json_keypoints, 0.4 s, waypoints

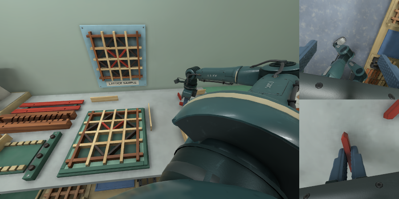R 259 -622 40, 1 0 -100, 20 -98 0, 9. L 308 387 146, 0 0 -100, 72 -69 0, 110. Base. Head -50 38. Camera 85 -66 495, 51 -60 -62, -77 -64 0
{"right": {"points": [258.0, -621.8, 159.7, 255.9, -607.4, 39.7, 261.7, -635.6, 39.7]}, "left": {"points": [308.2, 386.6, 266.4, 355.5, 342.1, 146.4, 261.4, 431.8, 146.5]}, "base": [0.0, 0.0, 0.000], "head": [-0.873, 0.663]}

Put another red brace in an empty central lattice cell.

{"right": {"points": [269.8, -586.7, 200.7, 268.6, -576.6, 80.7, 272.5, -596.2, 80.7]}, "left": {"points": [307.9, 386.9, 266.7, 355.3, 342.4, 146.7, 261.2, 432.1, 146.7]}}
